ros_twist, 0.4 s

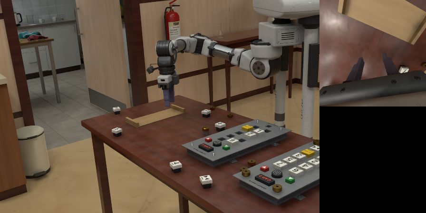R 671 68 101, -1 0 -100, -42 -91 0, 48. Base. Camera 781 1646 585, -4 -95 -30, -99 7 -8

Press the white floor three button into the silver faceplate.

twist: {linear: {x: 0.206, y: -0.181, z: -0.001}, angular: {x: -0.02, y: 0.01, z: -0.75}}
gripper: {position: 0.048}
cmd_vel: {linear: {x: 0.000, y: 0.000}, angular: {z: 0.000}}
